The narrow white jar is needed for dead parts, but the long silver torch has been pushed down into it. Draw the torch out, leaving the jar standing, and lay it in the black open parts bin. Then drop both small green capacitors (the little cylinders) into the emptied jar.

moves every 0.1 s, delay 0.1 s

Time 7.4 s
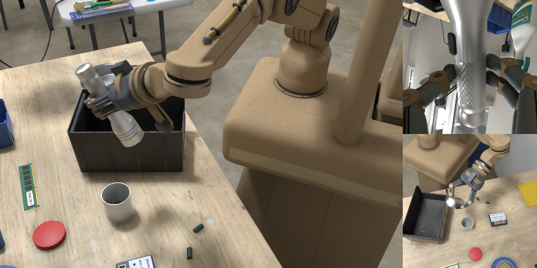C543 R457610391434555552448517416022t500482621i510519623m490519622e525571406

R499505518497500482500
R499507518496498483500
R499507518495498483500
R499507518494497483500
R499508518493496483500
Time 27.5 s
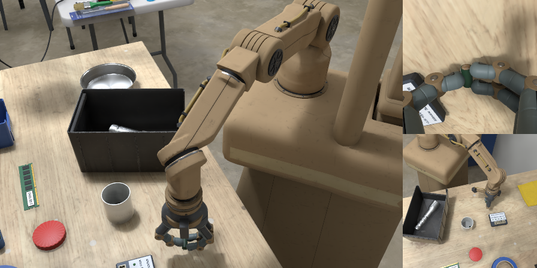C543 R490667357499600500600501501004t500488608i510507609m490507609e520594398

R474463520498510502500
R466471525498512503500
R461482528497514503500
R459493529497514503500
R459501529497512504500
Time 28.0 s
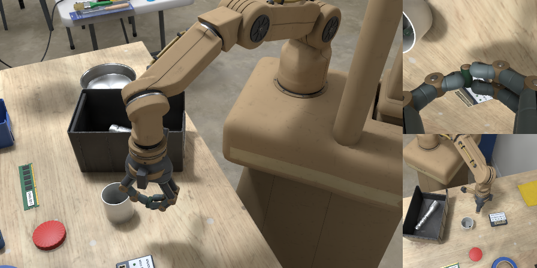C543 R473652368495600495598504479004t500488608i510507609m490507609e515583407

R465507525497510504500
R473510520498509504500
R482511513499506503500
R490510508499503502500
R495505504
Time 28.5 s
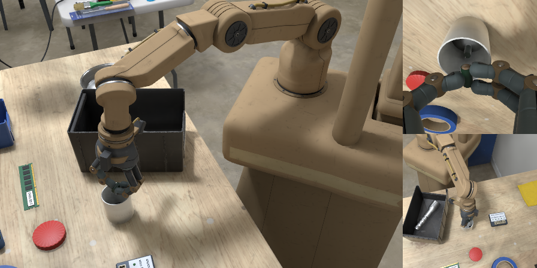C543 R458656378489599492593508464004t500488608i510507609m490507609e508589413

R499501502
hold
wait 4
R501500501
hold
hold
